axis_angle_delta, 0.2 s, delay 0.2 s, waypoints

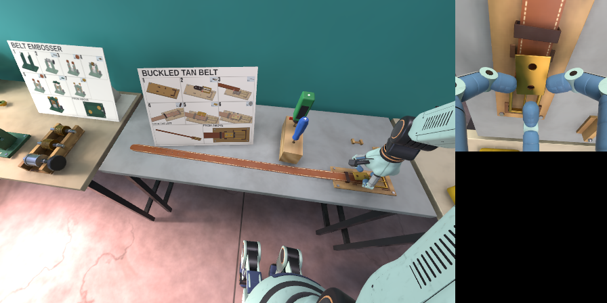R 381 -241 35, 2 -18 -98, 93 -36 9, 30, tips 0 -26 133, 22 13 133, -15 9 129. Base. Head 9 57. Camera 48 220 607, 53 8 -84, 15 -99 0

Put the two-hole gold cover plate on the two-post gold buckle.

position: -0.2 -0.5 -1.1; rotation: -0.40 0.05 -0.92 0.8; gripper: 1.5; thumb: 0.0 0.6 -0.3; index: -0.5 -0.8 -0.4; middle: 0.0 0.0 0.0
base: 0.0 0.0 0.0
